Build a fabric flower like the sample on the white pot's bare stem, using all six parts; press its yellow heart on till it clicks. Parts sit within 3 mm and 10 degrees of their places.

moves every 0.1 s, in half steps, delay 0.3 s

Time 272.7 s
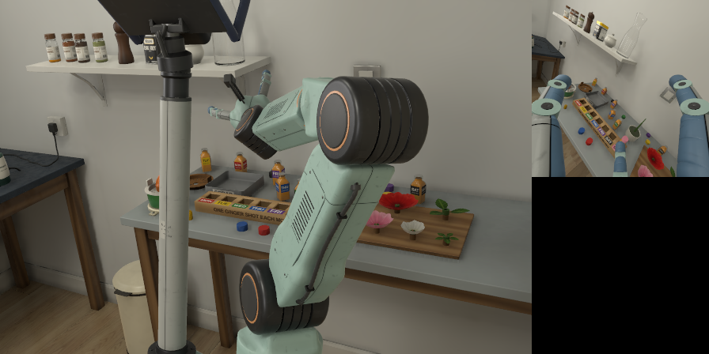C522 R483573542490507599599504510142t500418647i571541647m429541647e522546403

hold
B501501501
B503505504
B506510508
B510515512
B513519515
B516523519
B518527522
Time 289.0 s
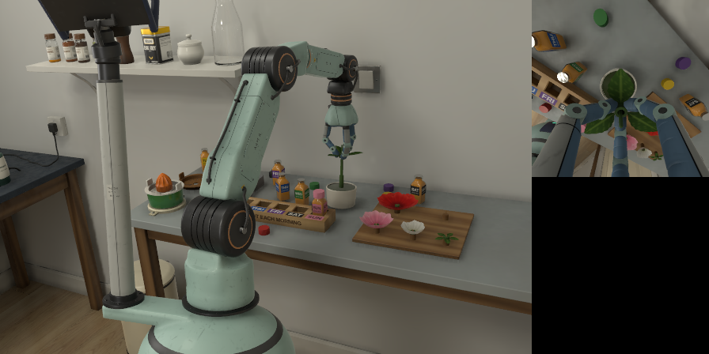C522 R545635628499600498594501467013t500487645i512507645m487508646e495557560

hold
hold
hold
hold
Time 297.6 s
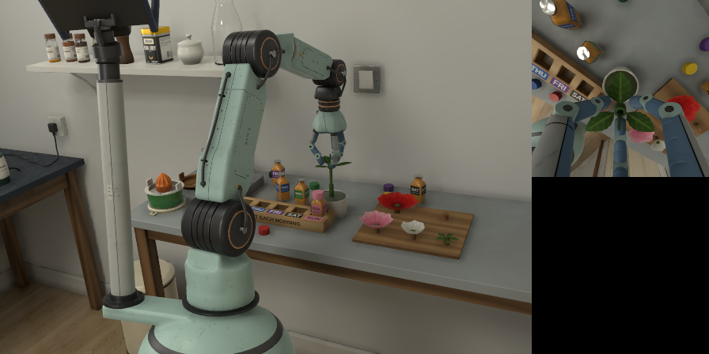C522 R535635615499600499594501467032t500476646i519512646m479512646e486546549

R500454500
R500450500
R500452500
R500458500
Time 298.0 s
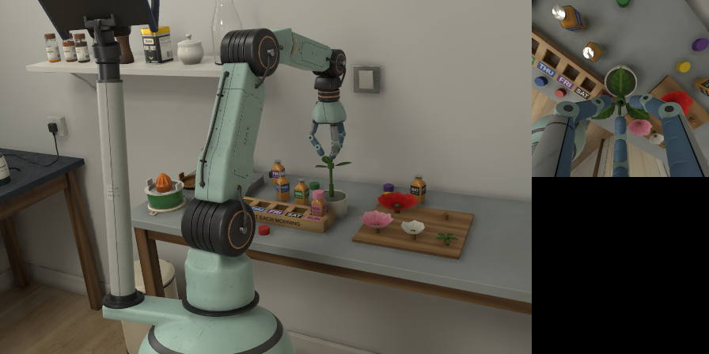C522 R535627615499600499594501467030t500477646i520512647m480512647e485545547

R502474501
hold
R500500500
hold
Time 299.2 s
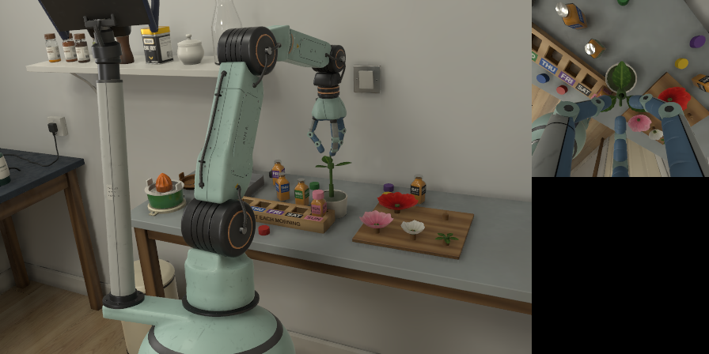C522 R535627613499600499594500467030t500477646i520512647m480511647e484544545

R500526500
R500516500
hold
hold
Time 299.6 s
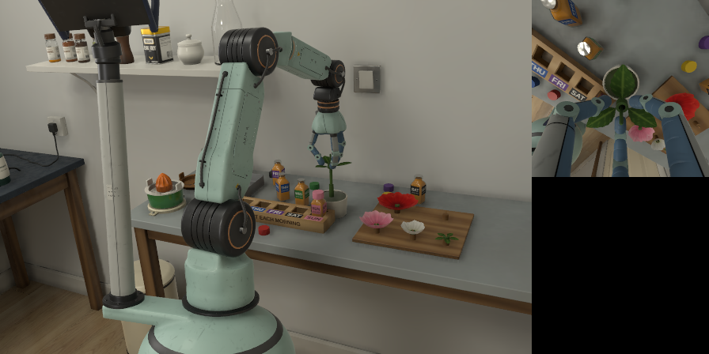C522 R534635612500600500595500467030t500477646i520512647m480511647e485545546

Rt500504500i496497500m504498500
R500500500
Rt500504500
Ri497498498m504498498
Rt500503499i496497498m505497498
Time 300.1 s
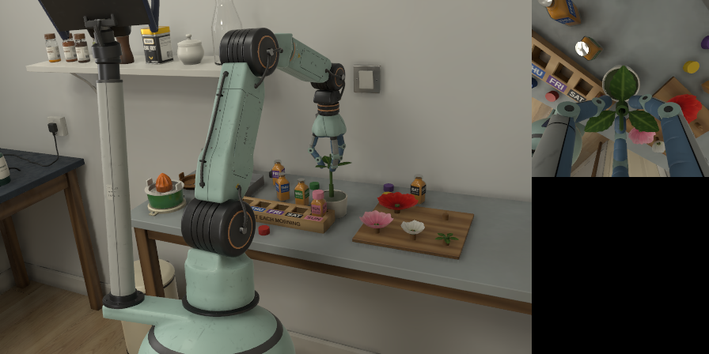C522 R534637612500600500595500467026t500479646i518511647m482511647e485545547

Rt500501500i498499499m502499499
Rt500502499i497498499m502498499
hold
Rt500499501i502502502m497501502
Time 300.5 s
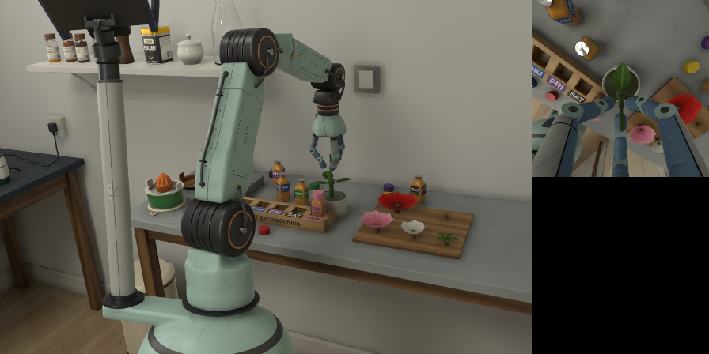C522 R534637612500600500595500467017t500482646i514508645m487508645e485545547

Ri503502502m497502502
hold
hold
R500492500t500495500i505503500m495503500
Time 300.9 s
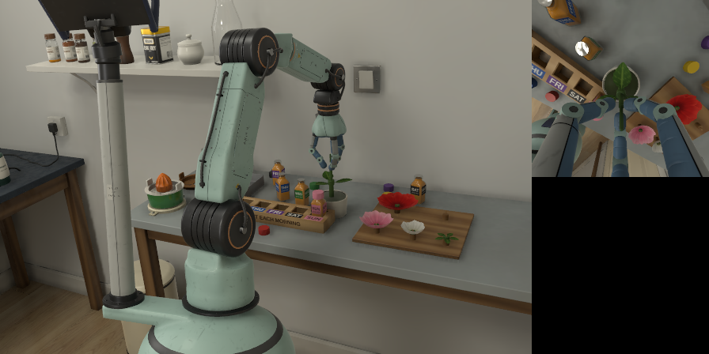C522 R534637612500600500595500467016t500483646i513508646m486508646e485545547

R500484500
R500480500
R500478500
R500472500
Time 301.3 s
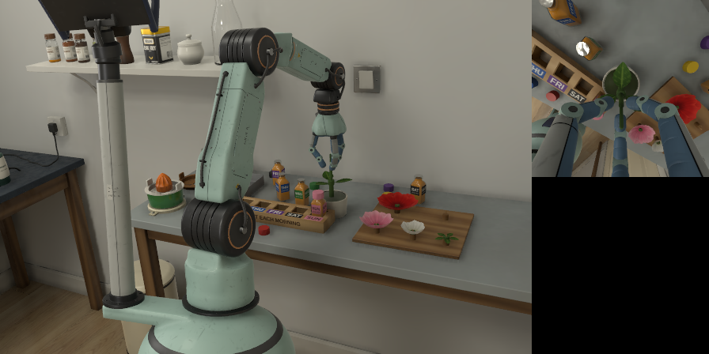C522 R534635612500600500595500467024t500479647i517510647m483510647e485545547

R500464500
R500458500
R502452501
R500450500
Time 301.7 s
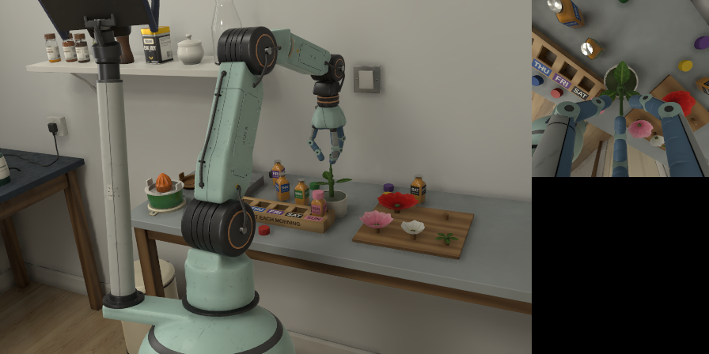C522 R534630612500600500595500467030t500477647i520511647m480511647e484544545

R500456500
R500474500
hold
hold
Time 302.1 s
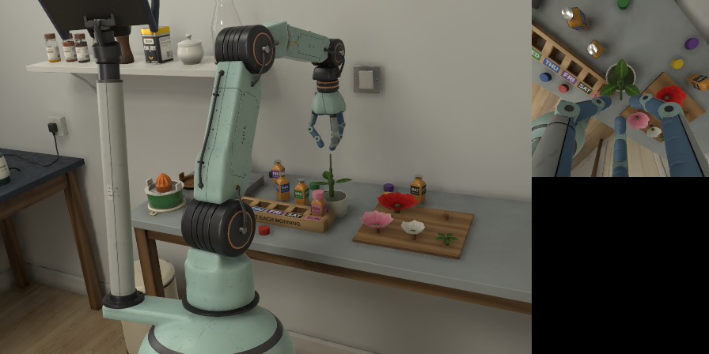C522 R534620612500600500595500467030t500477647i520511647m480511647e483543544

hold
Rt500497501i503502501m498501501
Rt500483505i515509505m486508505
Rt500464505i533519505m467519505
Rt500453500i542524500m456525500
Rt500460496i537521495m462522495
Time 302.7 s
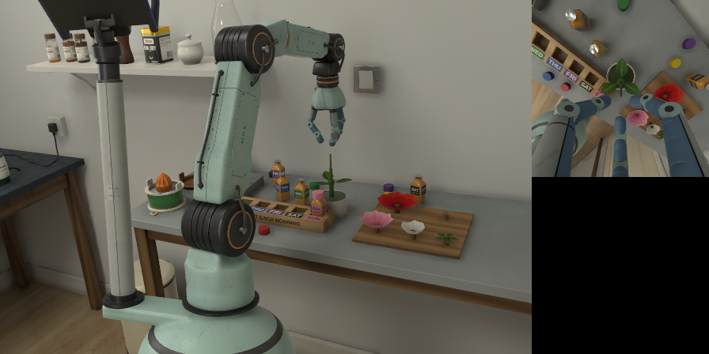C522 R534618612500600500595500467033t500475647i521512647m479512647e483543543

Rt500476495
Rt500487496
hold
Rt500497499
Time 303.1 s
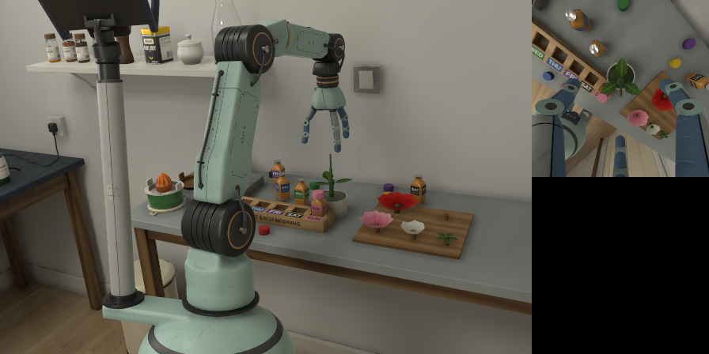C522 R534618612500600500595500467134t500425649i564537649m435537649e483543543

Rt500501500
R511504491t500514501i490494500m510494500
R529514473t500514500
R547524455500496500500t500511500i490494500m510495500
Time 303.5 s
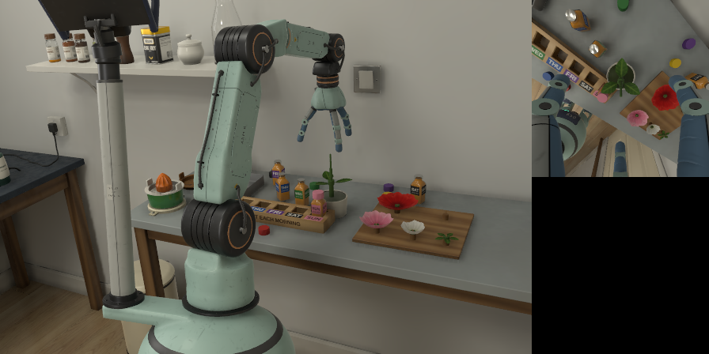C522 R534618612500600500595500467142t500416646i570541647m429541647e483543543

R556530446498492501500t500507499i491495499m509495499
R564534440498488501500t500506500i490495500m509495500
R570538433498486501500t500505500i490494500m509495500
R575538430498486501500t500506500i489494500m510494500
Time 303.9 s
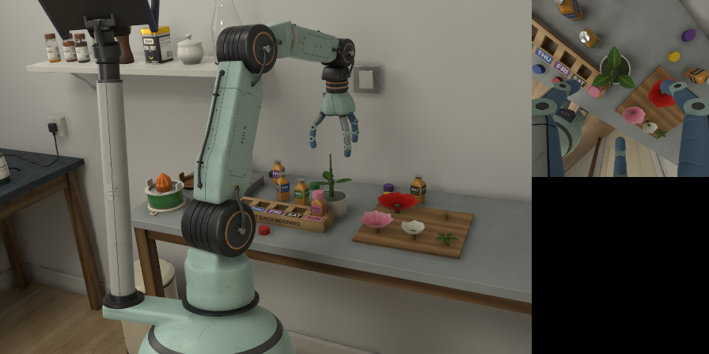C522 R541621606500600500595500469122t500431647i559534647m440535647e484543542

R575538428498484501500t500507500i490494500m510494500
R575540428498484499500t500508500i490494500m510494500
R573540430500484500500t500508500i490494496m510494498
R573540430500484500500t500508500i490494492m510494494
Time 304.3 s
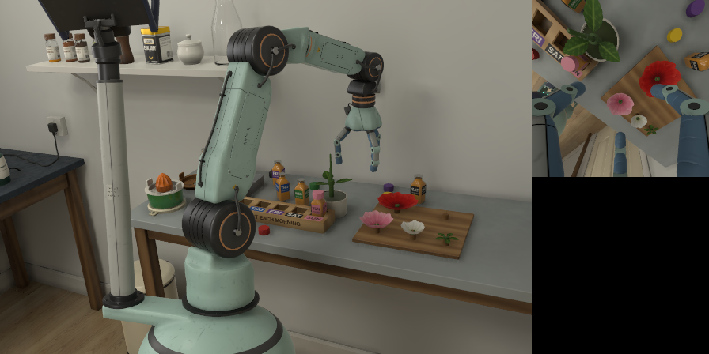C522 R557629591498600498598501479098t500439647i547527647m452528647e490544541

R573538430500484500500t500508500m510494490
R573538430501484498500t500509499i496498494m505497494
R572538432501484496500t500512493i497498495m504498494
R572538432501482496500t500512490
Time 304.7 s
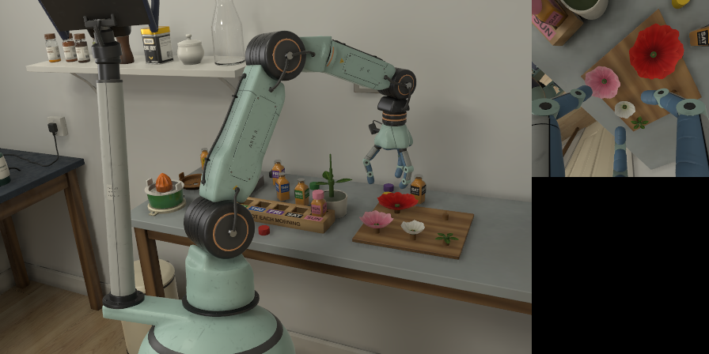C522 R573638575498600498600502492071t500449647i534519641m465520643e499547540

R570538433501480496500t500507493m502499497
R561538441501482498500t500504495
R547538453501486498500t500502498i499500500
R534538468501490498500t500502502i495497498m505497498
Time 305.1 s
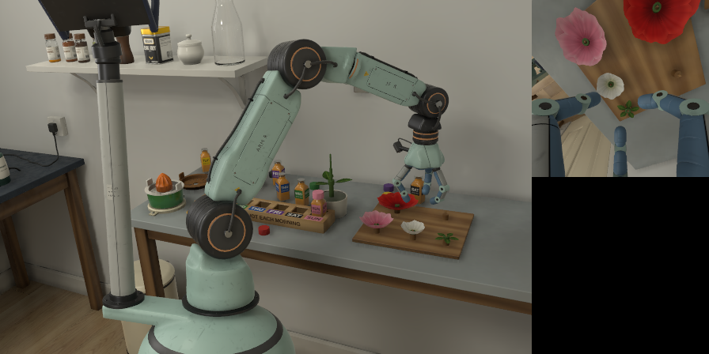C522 R588646560499600499600501505054t500463639i530517635m470517636e509552538

R520540481t500498502i500500499m499500500
R509532492t500501499i500500499m501500500
R502516499500500500500t500501497i502501501m498501501
Rt500501497
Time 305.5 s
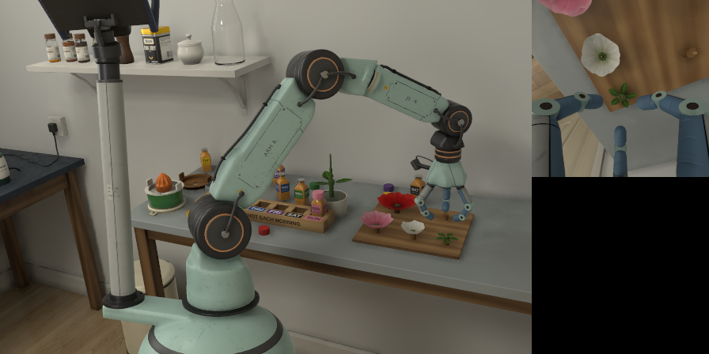C522 R598655551500600500599500514049t500466638i527516634m473516634e518557535

hold
hold
R494520498
R490538499
R494540500
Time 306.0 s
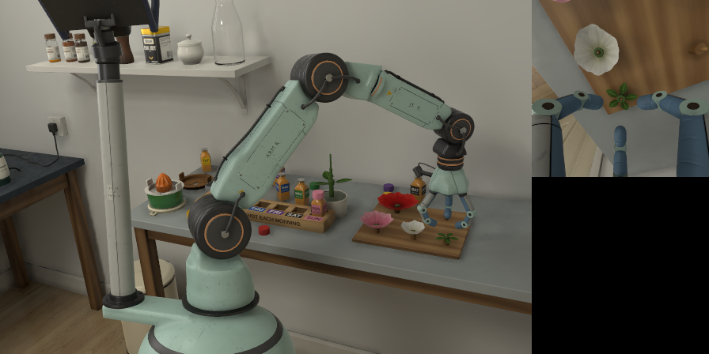C522 R598658550500600500599500514051t500466635i529517635m471516635e521559535

R498532499
R500528500
R500522500
R500512500
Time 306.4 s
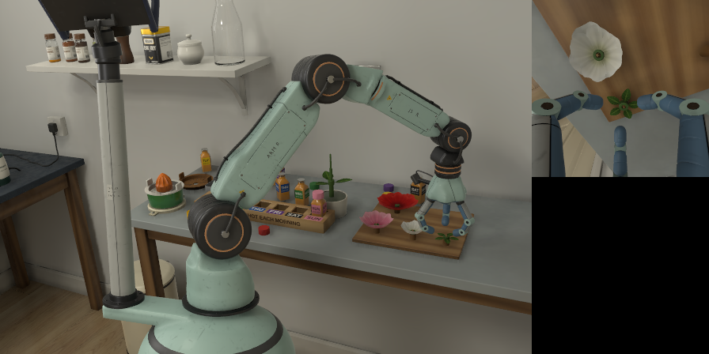C522 R597664550500600500599500514051t500466635i529517635m471516635e522560536

hold
hold
Rt500506498i495497498m504498498
Rt500512498i490494498m510495498
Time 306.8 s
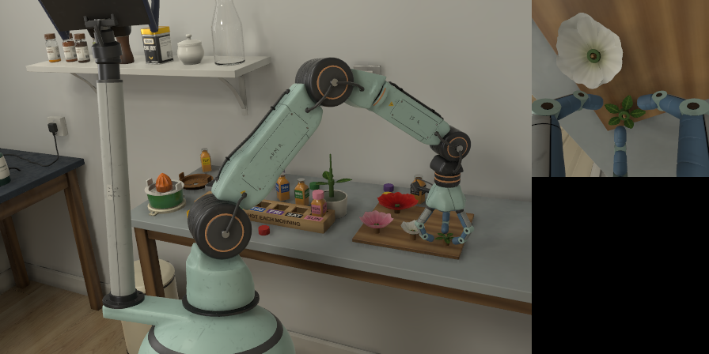C522 R597668550500600500599500514051t500466635i529517635m471516635e523562536

Rm509495498
hold
Rt500494500i498499498m501498498
Rt500497498i495497496m503497497
Ri496497497
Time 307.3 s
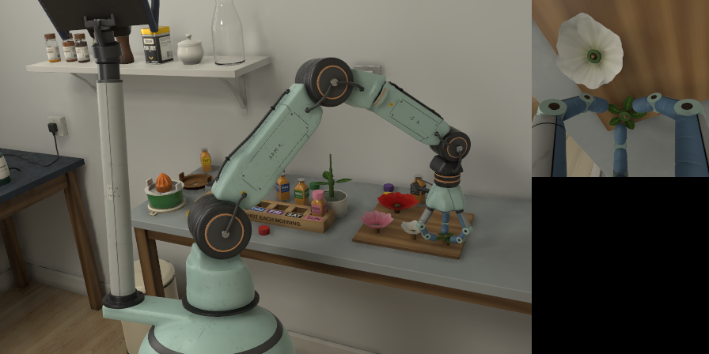C522 R597668550500600500599500514036t500474634i523513634m478514633e523562536

R500494500t500504498i493496498m507496498
R500484500t500504498
R500474500
R500468500t500504498i493496496m506497497
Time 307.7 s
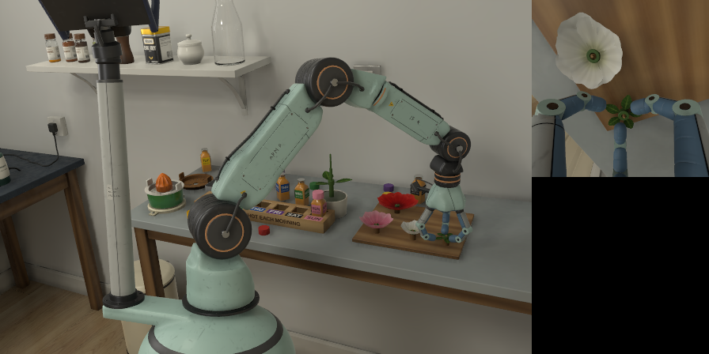C522 R597668550500600500599500514035t500470633i520512632m479512632e523562536

R500454500t500505498i493496496m507496497
R500446500
R500462500
hold
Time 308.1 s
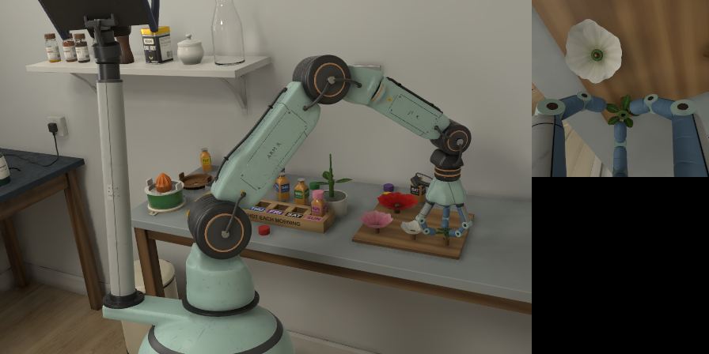C522 R597663550500600500599500514033t500471633i520511633m480511633e521560536

hold
hold
R491472510501502498500
R477444520
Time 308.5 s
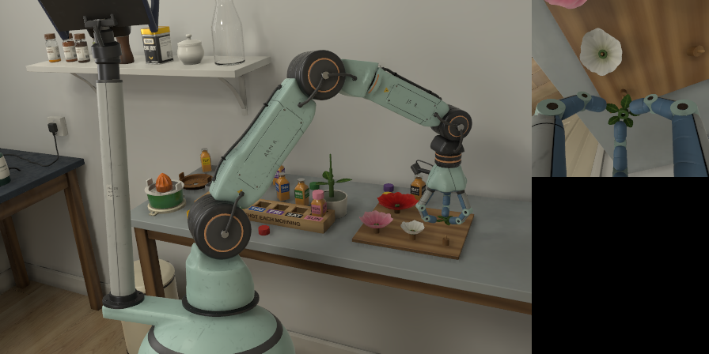C522 R597656550500600500599500514033t500471633i520511633m481511633e519558535

R460440538501498498500
R445452553500494500500
R436456562499492502500
R433456566499492502500
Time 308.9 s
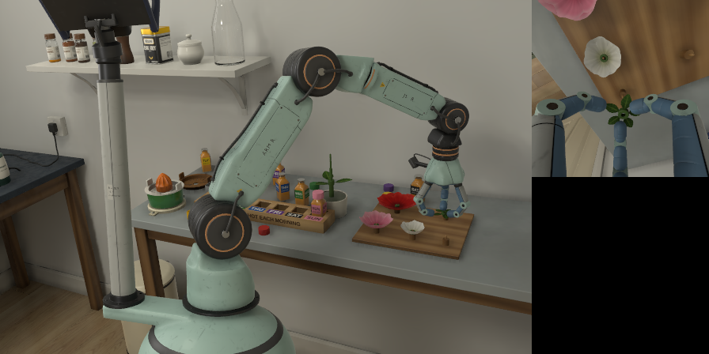C522 R595650552501600500599499513033t500471633i520511633m481511633e515555535

R431456565502492501500
R431456565502492501500
R428456566502490501500
R430456569502490499500t500505497i492496496m507496496
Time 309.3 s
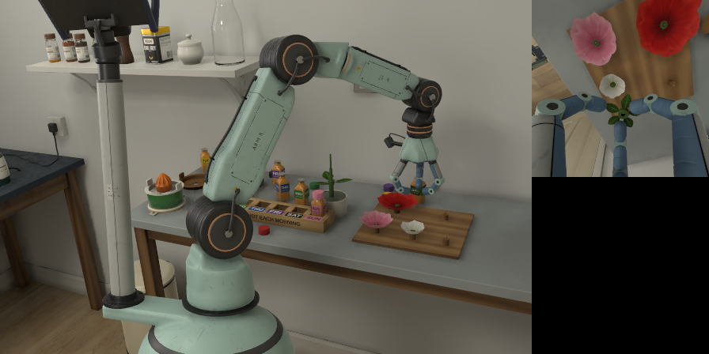C522 R582640565501600500598499519033t500471633i520511633m481511633e504549537

R430458567504490499500
R430460567504488501500t500505498m506497497
R430466569503488503500m507497496
R427472570503488503500t500506497i491495495m508496495
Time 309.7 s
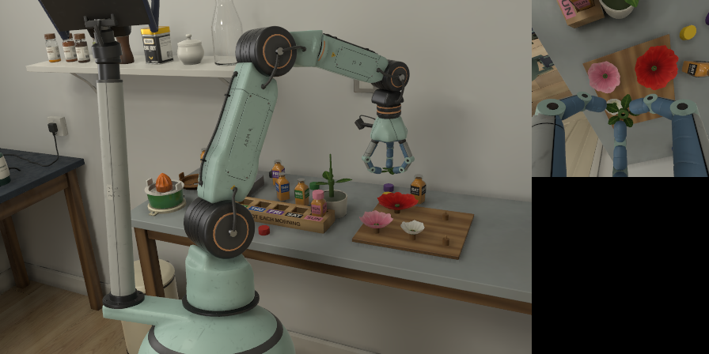C522 R567630580502600501597497525033t500471633i520511633m481511633e492544538

R427480570503486503500m507496496
R430490567501486504500m508496496
R441498558498488506500t500507497i490495495m509495495
R453504547498492506500t500506497i491495495m507496496
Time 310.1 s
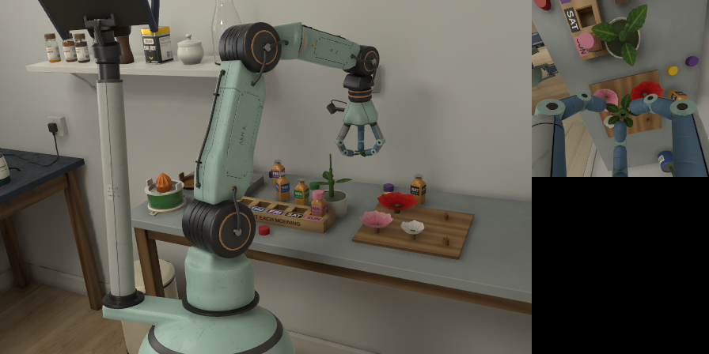C522 R551623595502600504594497534033t500471633i520511633m481511633e485542538

R465510533499494504500i492496496
R476516524499496502500t500505498i493496496m506497497
R485520514501498502500
R491522510
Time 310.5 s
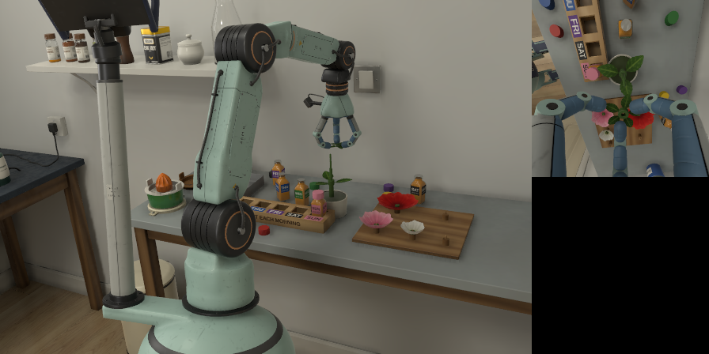C522 R538622608498600503591500542033t500471633i520511634m481511633e483542541

R497514503
R500504500500500500500
hold
R500500500
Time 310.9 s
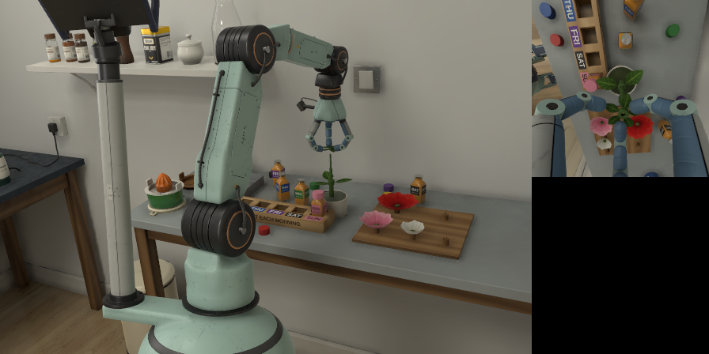C522 R534626612497600503590502544033t500471633i520511634m481511633e483543544

hold
R498504499501500496500
R496510499502500494500
R496514499
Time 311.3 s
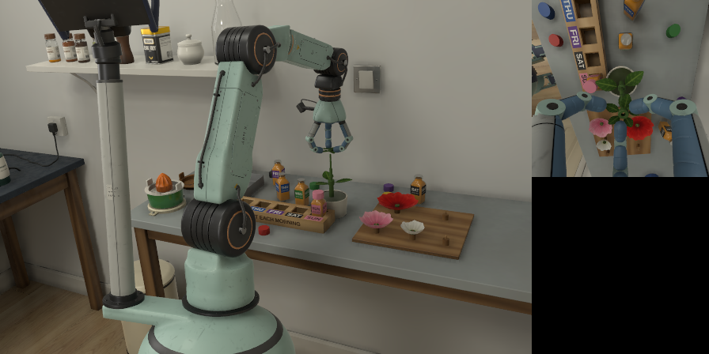C522 R534626612497600503590502544032t500471633i519511633m482511633e484543544

R499516502501500498500
R499510502
R500504500t500505498m506497497
hold
